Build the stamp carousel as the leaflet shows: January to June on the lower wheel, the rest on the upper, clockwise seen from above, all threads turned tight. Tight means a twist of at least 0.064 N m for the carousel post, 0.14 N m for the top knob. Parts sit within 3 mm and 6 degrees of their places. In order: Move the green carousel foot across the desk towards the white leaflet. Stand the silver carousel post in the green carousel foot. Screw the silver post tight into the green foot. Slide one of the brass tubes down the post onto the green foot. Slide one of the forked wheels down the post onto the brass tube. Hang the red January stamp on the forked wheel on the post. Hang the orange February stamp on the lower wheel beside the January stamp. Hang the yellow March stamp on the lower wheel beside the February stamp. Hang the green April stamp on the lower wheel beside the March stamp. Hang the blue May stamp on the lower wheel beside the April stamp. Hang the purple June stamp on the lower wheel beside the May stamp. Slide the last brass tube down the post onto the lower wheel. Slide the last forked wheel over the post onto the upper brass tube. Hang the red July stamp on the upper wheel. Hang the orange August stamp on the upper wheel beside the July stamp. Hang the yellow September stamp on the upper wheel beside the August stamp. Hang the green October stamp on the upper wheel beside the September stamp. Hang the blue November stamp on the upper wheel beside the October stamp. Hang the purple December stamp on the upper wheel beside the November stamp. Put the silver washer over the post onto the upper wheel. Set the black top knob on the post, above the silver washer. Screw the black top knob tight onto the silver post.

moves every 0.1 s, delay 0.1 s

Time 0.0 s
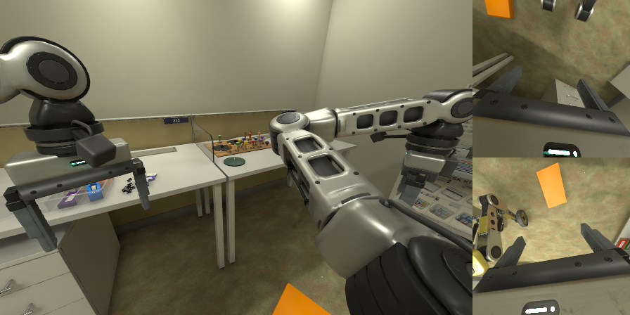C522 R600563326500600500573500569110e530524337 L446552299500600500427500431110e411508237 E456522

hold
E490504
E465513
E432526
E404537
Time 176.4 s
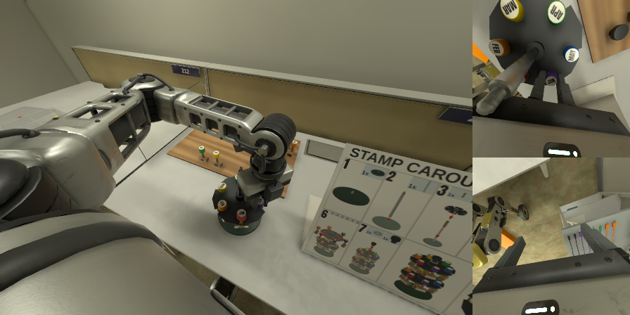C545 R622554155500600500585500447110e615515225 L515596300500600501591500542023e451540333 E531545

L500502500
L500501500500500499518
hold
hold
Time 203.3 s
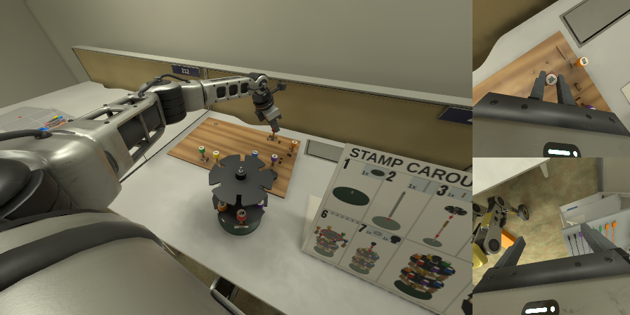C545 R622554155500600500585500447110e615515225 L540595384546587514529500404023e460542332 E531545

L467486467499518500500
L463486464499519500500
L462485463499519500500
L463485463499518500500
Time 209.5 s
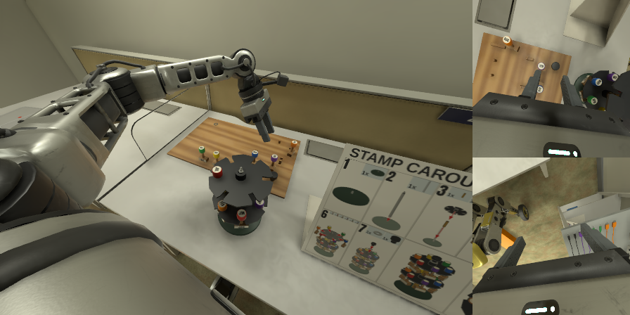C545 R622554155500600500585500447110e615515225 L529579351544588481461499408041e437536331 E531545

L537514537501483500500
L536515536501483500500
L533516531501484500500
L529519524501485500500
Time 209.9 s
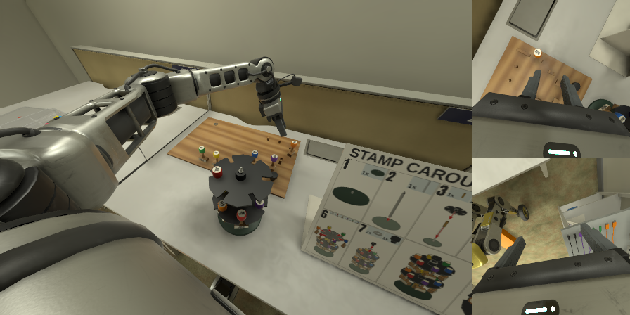C545 R622554155500600500585500447110e615515225 L544585366547588492485499401041e455538333 E531545

L526526516501487500500
L524533508501491500500
L517529503501495500500
L510519501
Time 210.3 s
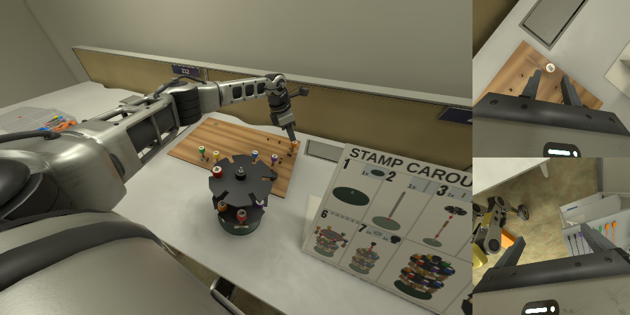C545 R622554155500600500585500447110e615515225 L555597371547588500500500400041e469542331 E531545

L504509501500499499500
hold
hold
hold
L500500500
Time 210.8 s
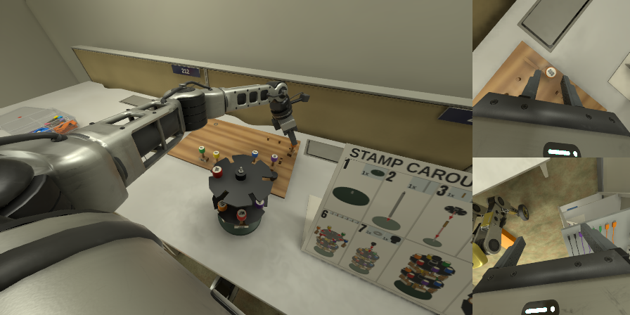C545 R622554155500600500585500447110e615515225 L557600371548588500502500400041e472545330 E531545

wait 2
L502503500
L504507500
L507511500
L508513501
L506510501
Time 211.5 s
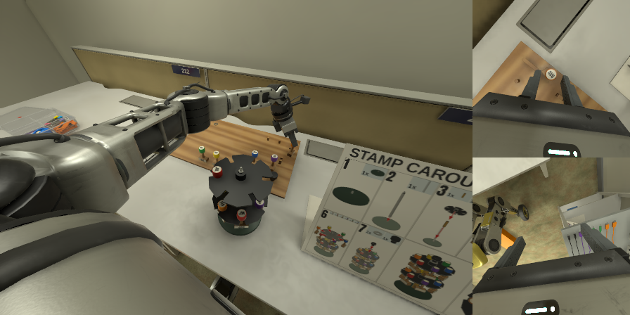C545 R622554155500600500585500447110e615515225 L559603372548588500502499400041e475546329 E531545

L503505501501500500500
hold
hold
hold
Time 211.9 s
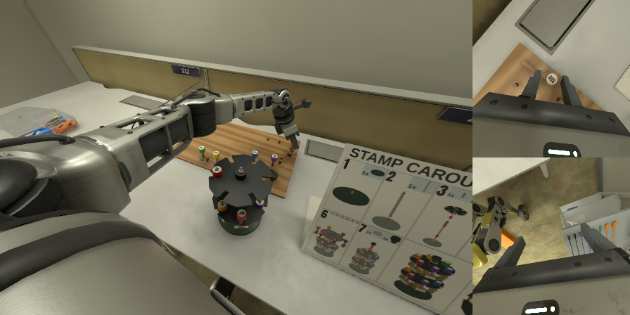C545 R622554155500600500585500447110e615515225 L560606372548588501502500400041e478547328 E531545

L500500500500500500460
hold
hold
hold
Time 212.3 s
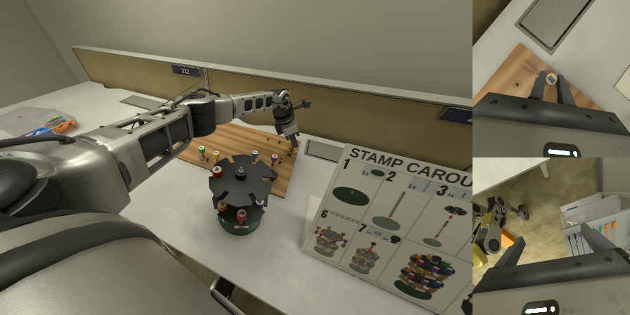C545 R622554155500600500585500447110e615515225 L560606372548588501502500400023e477547328 E531545

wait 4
L500494500
L500486500
L499473500500502500500
L498463499500503500500
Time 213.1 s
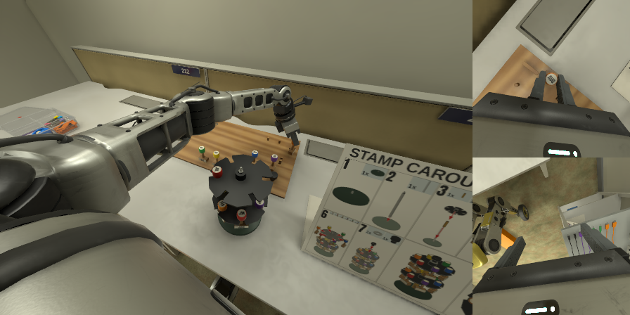C545 R622554155500600500585500447110e615515225 L560602372548588501501500400023e477546328 E531545

L494460495500505500500
L487463490500508500500
L477472484499509500500e467486508
L468482477499509500500e456488508
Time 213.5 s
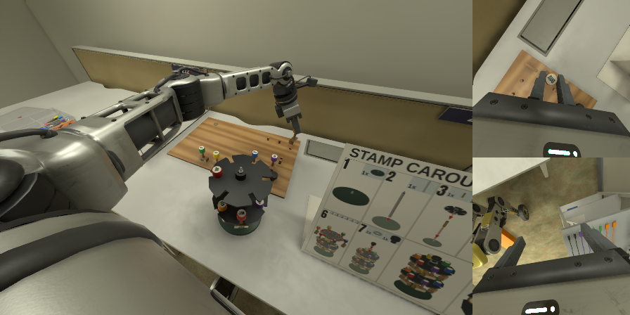C545 R622554155500600500585500447110e615515225 L556585369548588497492501400023e471539331 E531545

L461489472499509500500e449494505
L458491470500509500500
L458492470499509501500
L458493470499509501500
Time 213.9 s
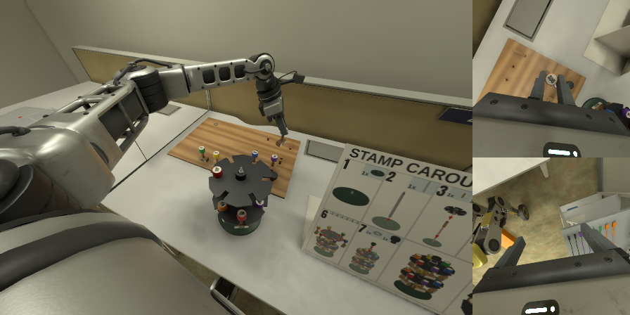C545 R622554155500600500585500447110e615515225 L540580357547588491479501402023e450535333 E531545

L458492470499510500500
L457492469499510500500
L457493470499509500500
L458493470499509501500
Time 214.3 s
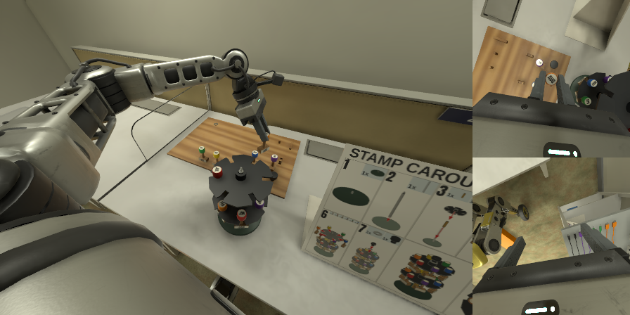C545 R622555155500600500585500447110e615515225 L521577344545588484466501406023e431535330 E531545

L458492470499509501500
L459492470500509500500
L462493473500507500500
L468494477499505500500
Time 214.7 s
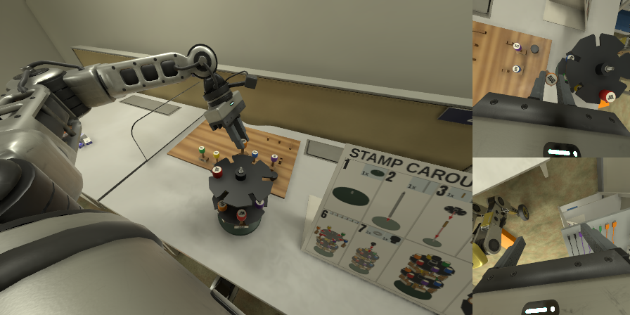C545 R622555155500600500585500447110e615515225 L503573332543588479455501411023e414534322 E531545

L478496484
L488498492
L495499497
L499500499500501500500
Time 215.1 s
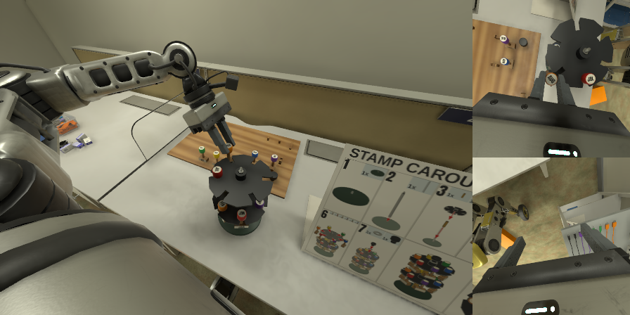C544 R622555155500600500585500447110e615515225 L495572326542588477452500412023e404533315 E531545

hold
hold
hold
L500500498
L501501496
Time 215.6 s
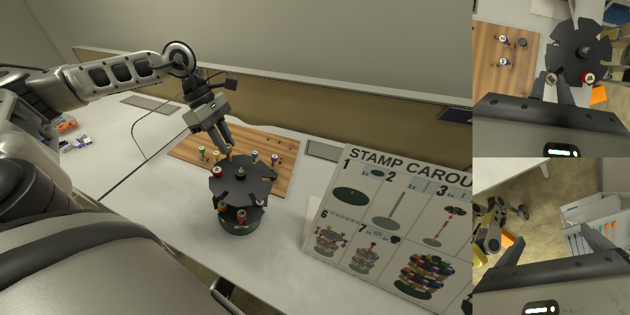C545 R622555155500600500585500447110e615515225 L495572326542588477451500413023e404533315 E531545

L503501492
L505501489
L506501487
L505501488
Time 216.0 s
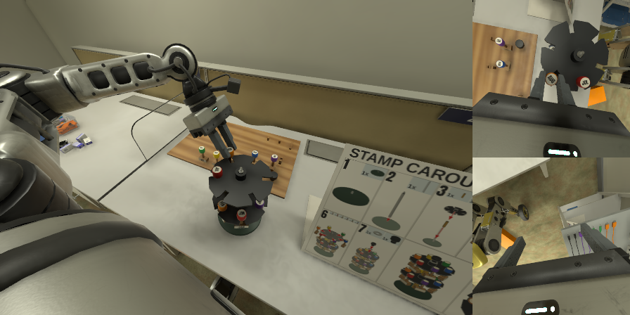C545 R622555155500600500585500447110e615515225 L496572322542588477451500413023e404533315 E531545

L504502491
L502502495
L501502498
L500502500
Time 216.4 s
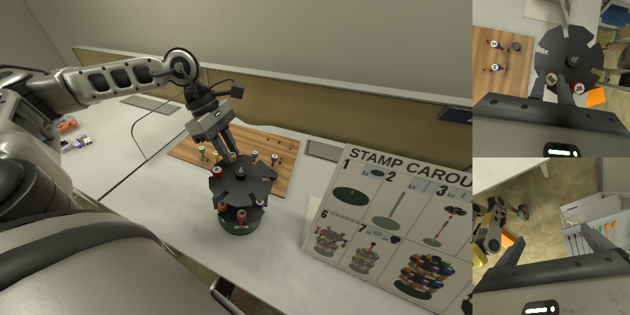C545 R622555155500600500585500447110e615515225 L498573319542588477451500413023e405533315 E531545

L500502500
L500501500499499501518
hold
L500500500500500500500
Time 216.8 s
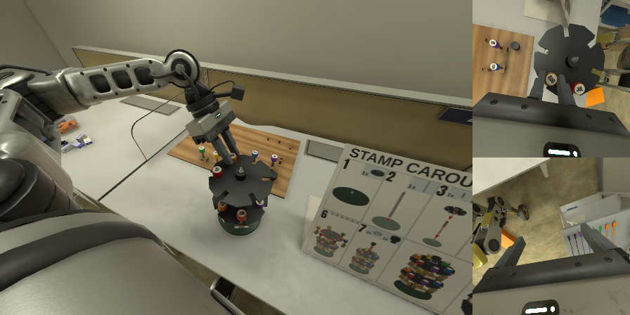C545 R622555155500600500585500447110e615515225 L498573319542588476452499412039e405534316 E531545

hold
hold
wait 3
L496491502
L492483505
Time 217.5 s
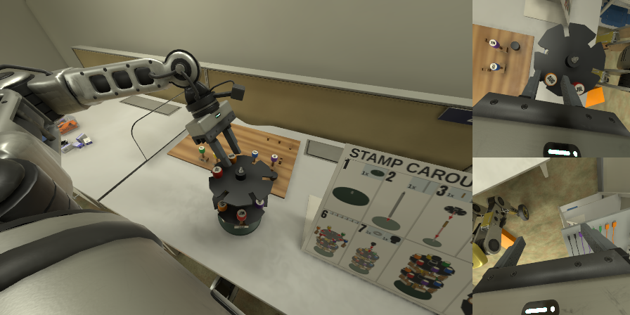C545 R622555155500600500585500447110e615515225 L498573319542588476452499412041e405534316 E531545

L489483510500498500500
L488490516500496500500
L486506525500494500500
L485521532500493500500
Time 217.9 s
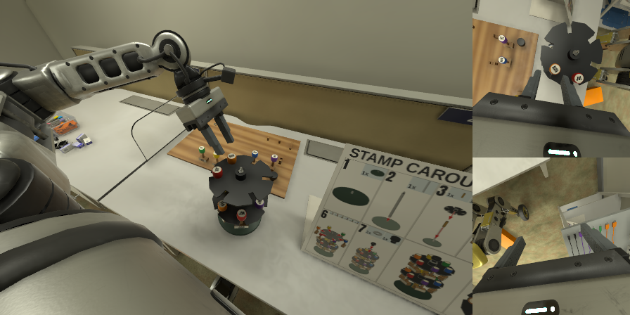C544 R622555155500600500585500447110e615515225 L493568324543588478455500411041e403532314 E531545

L484529537500492500500
L484532540500491500500
L483532541501490500500
L483532540501491500500
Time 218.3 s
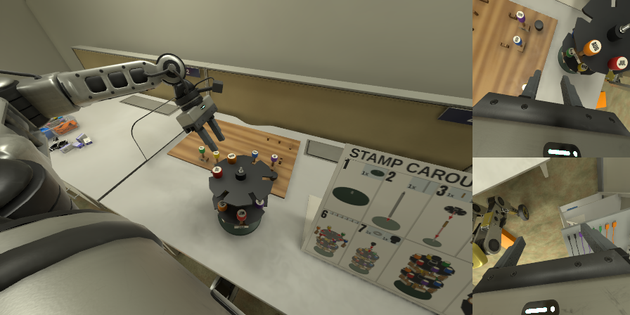C544 R622555155500600500585500447110e615515225 L486580341545588483467499406041e400534311 E531545

L485530536501491500500
L488528530500491500500e502502503
L491526520500492500500e502501502
L496524511501494500500
